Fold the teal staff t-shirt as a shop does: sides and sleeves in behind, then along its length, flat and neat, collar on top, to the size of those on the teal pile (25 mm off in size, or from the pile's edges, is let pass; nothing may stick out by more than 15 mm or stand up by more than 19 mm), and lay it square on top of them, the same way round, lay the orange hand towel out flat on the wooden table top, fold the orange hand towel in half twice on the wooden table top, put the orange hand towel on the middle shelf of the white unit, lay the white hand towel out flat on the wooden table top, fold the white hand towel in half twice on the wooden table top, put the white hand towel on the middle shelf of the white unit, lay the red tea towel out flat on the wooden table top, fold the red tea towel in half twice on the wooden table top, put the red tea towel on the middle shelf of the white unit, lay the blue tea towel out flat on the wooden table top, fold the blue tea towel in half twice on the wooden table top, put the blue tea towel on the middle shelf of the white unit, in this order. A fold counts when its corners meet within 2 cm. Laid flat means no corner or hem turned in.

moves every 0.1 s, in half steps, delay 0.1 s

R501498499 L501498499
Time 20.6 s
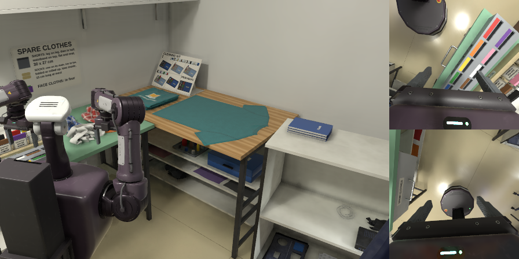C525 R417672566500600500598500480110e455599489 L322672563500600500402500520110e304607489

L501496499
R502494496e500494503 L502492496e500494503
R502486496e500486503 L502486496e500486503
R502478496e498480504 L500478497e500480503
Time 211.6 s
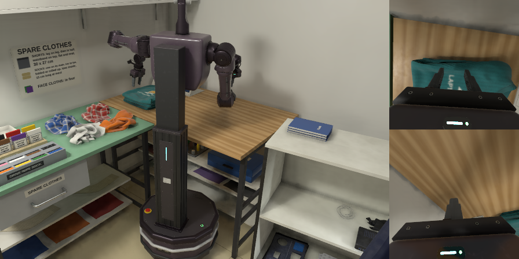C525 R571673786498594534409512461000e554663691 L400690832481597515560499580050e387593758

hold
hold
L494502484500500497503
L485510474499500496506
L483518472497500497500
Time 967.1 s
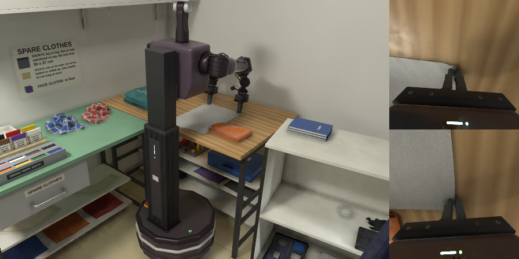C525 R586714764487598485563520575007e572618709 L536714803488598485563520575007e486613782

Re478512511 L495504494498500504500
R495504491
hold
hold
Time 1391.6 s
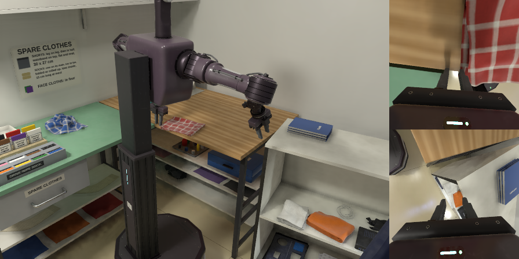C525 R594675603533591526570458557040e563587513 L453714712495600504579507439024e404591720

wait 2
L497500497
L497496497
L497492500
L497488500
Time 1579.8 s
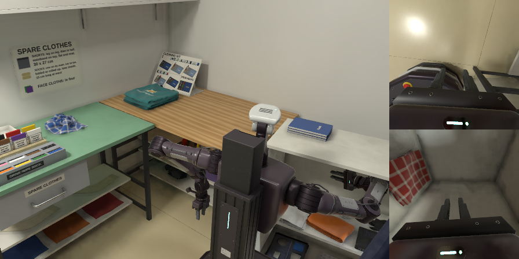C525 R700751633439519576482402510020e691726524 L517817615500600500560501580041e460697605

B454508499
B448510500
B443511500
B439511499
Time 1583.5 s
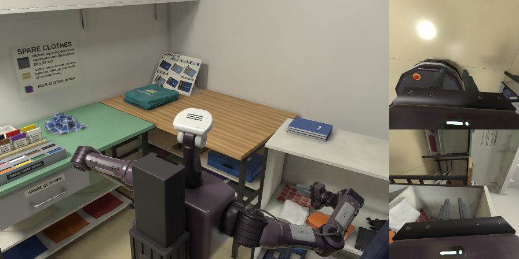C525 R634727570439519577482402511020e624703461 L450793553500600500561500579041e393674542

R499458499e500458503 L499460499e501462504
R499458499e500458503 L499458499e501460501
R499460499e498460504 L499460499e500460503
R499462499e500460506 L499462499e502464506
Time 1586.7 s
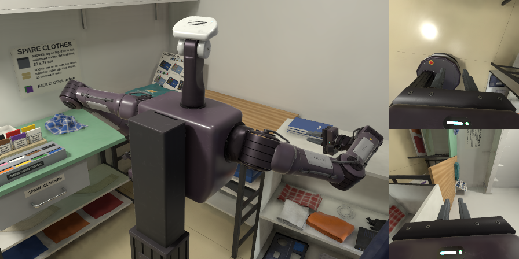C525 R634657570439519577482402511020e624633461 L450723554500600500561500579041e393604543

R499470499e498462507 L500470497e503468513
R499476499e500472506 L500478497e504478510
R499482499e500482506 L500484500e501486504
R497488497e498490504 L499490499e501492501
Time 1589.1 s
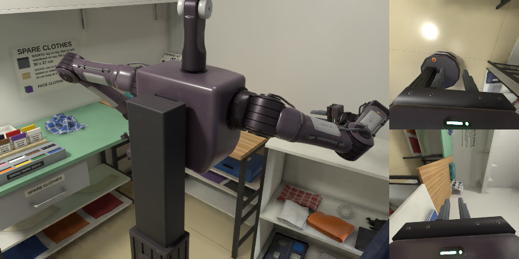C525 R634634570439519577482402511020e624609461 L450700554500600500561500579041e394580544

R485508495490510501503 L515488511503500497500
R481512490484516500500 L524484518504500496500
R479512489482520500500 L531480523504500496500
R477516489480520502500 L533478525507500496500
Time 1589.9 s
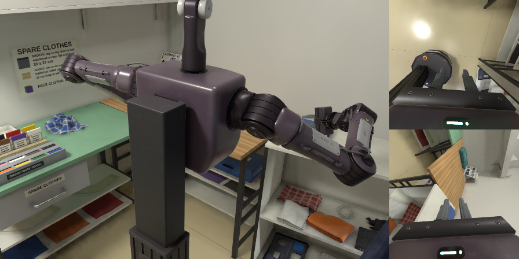C525 R624641567462542582492410542027e619621443 L464691565506599508561490579041e396582549

R475514490480522499500 L533478525506500495500
R474516489479520500500 L534478526506500495500
R475516490480520502500 L534478526506500495500
R475518490479520500500 L534478526507500496500
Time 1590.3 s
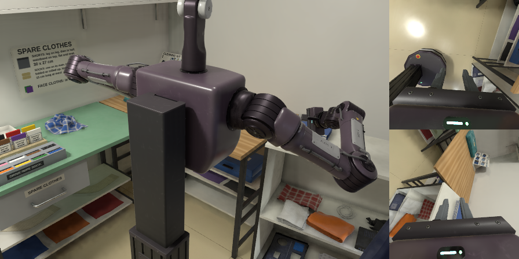C525 R619645565475555580500418557027e618622439 L471687571510599513560484578041e398584553

R475518490479520500504 L534478526507500496500
R475516490479520500500 L532478527506500495500
R474518491479522500505 L532478527506500495500
R472516490479522500500 L534478526506500495500
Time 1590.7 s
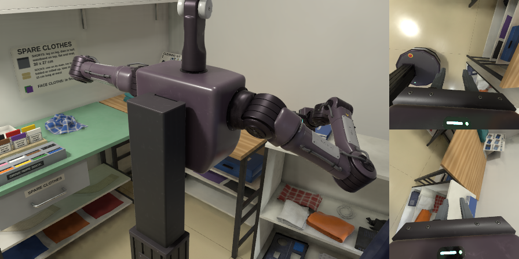C525 R613649564488568573511428569032e618622441 L479682577513598517559478577041e400585557

R474518489480520502500 L534478526506500495500
R475516490480520502500 L535476528507500496500
R475518490477520501503 L534478526507500496500
R475516490477520501500 L534478526506500495500
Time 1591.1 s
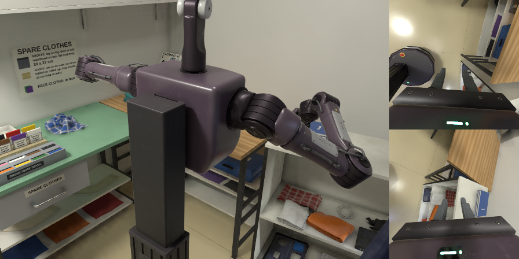C525 R609653562496577564522438576035e618623448 L486678583516596522559473576041e404586563

R475516490479522500500e508484549 L532478527506500495500
R474516489479522500500e511472549 L532476527506500495500
R474516489479520500503e510470553 L533476525506500495500
R474516491479520500500e509464559 L534476526507500496500
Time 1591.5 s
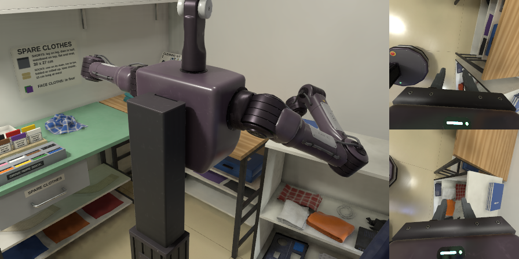C525 R603657561505586550534451580038e620618459 L493673589520595525557468575041e408586567

R475518490477522501500e515442559 L534478526507500496500
R475518490479522503500e515422559 L534478526506500495500
R477516489480520502503e509414559 L534478526506500495500
R475516487479520500500e501420561 L535476525506500495500
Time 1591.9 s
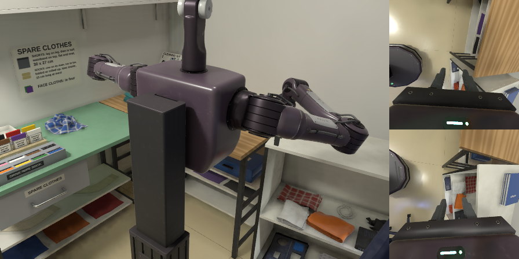C525 R597661559511593534548465580041e623603471 L501669596523593530556462574041e412587572

R478516487479520500500e491432562 L534478523506500495500
R482514489483518502500e486448553 L526482520506500498500
R486508491487512501500e488466538 L518486514504500499500e519494515
R493502493493506501500e492484521 L511490503
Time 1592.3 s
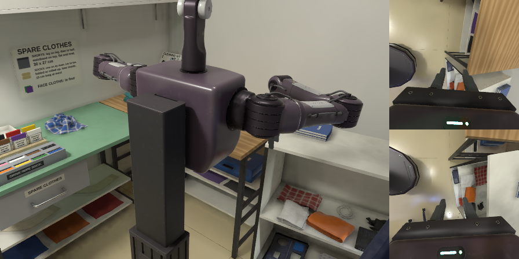C525 R593664558515597520558475577041e621591482 L507665601525591533555458572041e416586575

L504494499501500499500
hold
hold
R499500499
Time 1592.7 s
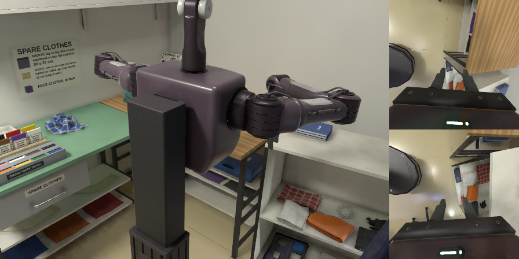C525 R593664557515597519559476577041e621590482 L507665601526591534555458572041e417586576

hold
hold
R502500496
R502500496
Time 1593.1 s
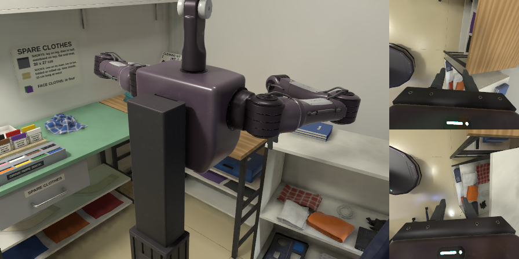C525 R593665557514597519559476577041e621590482 L507665601526591533555458572041e416586576

hold
hold
B502501502
B506504508
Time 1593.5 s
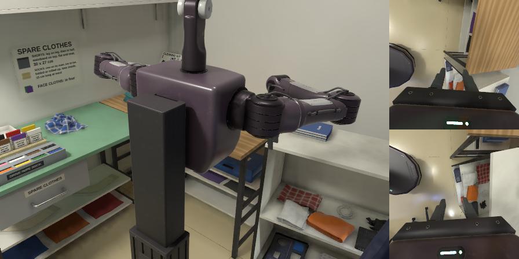C525 R593665558514597519559476577041e621590483 L507664601526591534555458572041e416586576

B512509516
B518513524
B525518531
B530522539
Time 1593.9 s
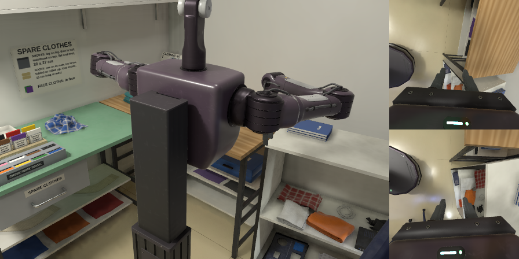C525 R587665573513597520553476581041e620590500 L498664610523591536550458576041e410586579

B534526546
B538529551
B542532555
B544534559
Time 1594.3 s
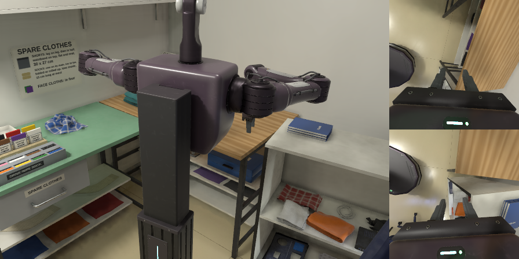C525 R570665606510597522540476588041e613590540 L476664630518591539538458582041e393586585

B546536563
B547537564
B548538564
B547537563
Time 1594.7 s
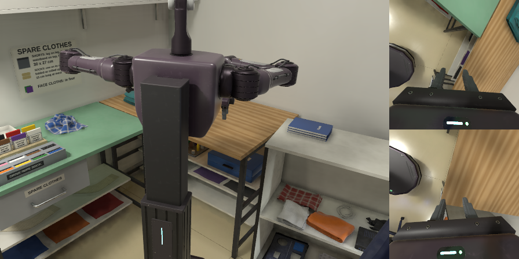C525 R540665644505597523522476595041e596590587 L444665649510591541521458588041e371586589

B546536562
B544534560
B541532556
B538529551
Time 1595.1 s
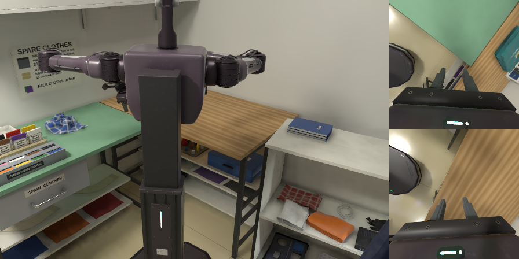C525 R506665674501597524504476597041e571590627 L410665661502591542504458591041e350586588

B534526545
B529522538
B524517531
B518513524
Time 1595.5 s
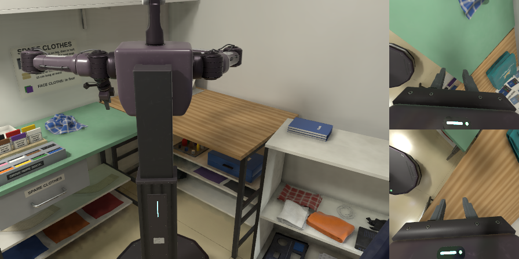C525 R480665690498597524493476597041e551590652 L387665665497591542493458590041e336586586

B512508516
B506504508
B503500506
B506498512
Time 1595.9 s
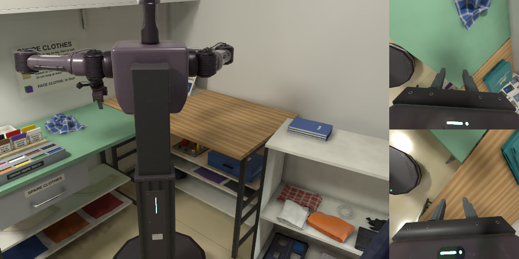C525 R474665693497597524489476597041e546590658 L381665665496591542490458590041e333586584

B513497523
B520497535
B526496545
B531496554
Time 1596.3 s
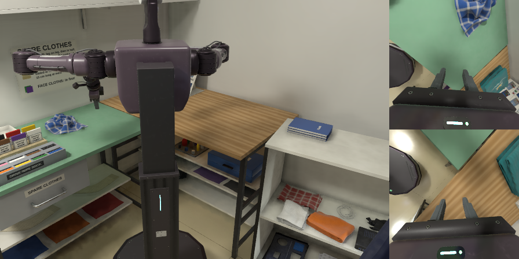C525 R461665702495597523480476595041e536590674 L372665665491591541481458589041e332586580

B534495561
B537495568
B540495573
B542495576
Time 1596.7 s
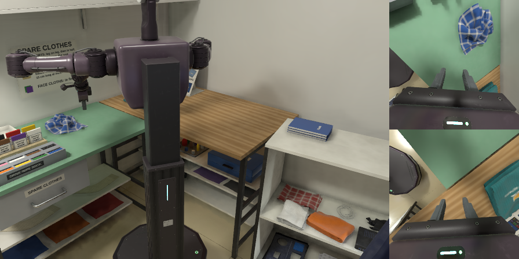C525 R429665715490597522458476588041e512590702 L351664659482591538461458582041e332586568

B543494577
B543494577
B541495575
B539495571
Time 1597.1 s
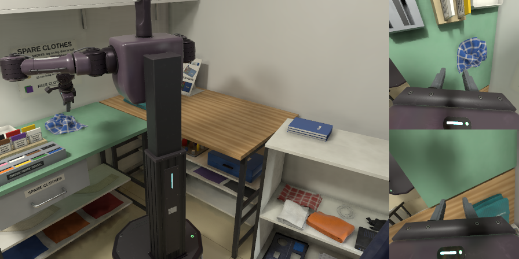C525 R394665722485597518439476576041e478590728 L331665649474591533443458571041e334586556

B536495565
B532495558
L504498499 B528496550
B523497541
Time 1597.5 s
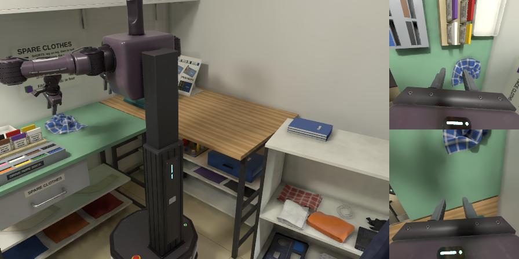C525 R368665721482597516427476564041e448590742 L319665638468591528432458560041e338586546

B517497531
B510498519
B504499508
hold
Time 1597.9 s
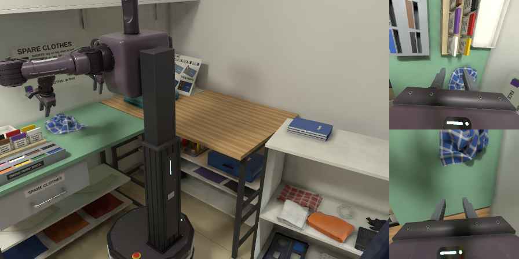C525 R360665720482597515424476560041e436590746 L315665634467591526429458556041e339586543

hold
hold
hold
R495512494499498499500e486492494
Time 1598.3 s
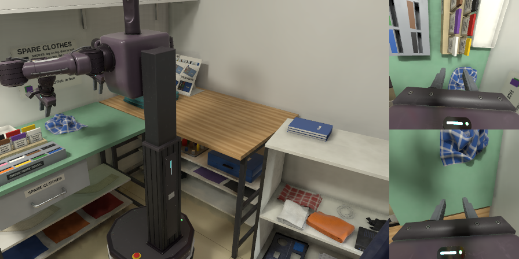C525 R361665720482597515424476560041e437590745 L316665634467591526429458556041e339586543

R491526487497498497500e477490489
R483540478496496496500e466490482
R478552472495494494500e452488473
R473556473493494493500e448494469
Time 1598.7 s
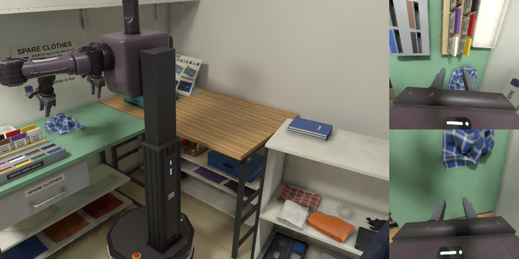C525 R356675714486598511421482558041e429587742 L316665634467591526429458557041e339585543

R473556473493494493500e452510467
R475556472495494494500e457524466
R478558472496494493500e458534462
R476556473496494493500e456536456
